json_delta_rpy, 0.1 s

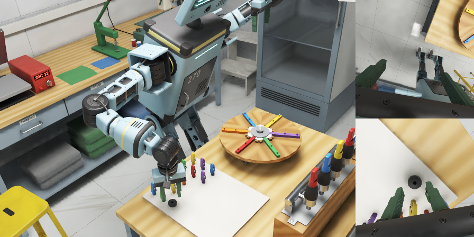R 363 -564 54, -1 0 -100, -64 -77 0, 44. L 276 256 400, 0 0 -100, 0 -100 0, 110. Base. Camera 1028 -1241 1023, -55 62 -56, 78 61 -8

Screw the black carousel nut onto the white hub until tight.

{"right": {"position": {"x": 0.1, "y": 0.0, "z": -5.9}}}
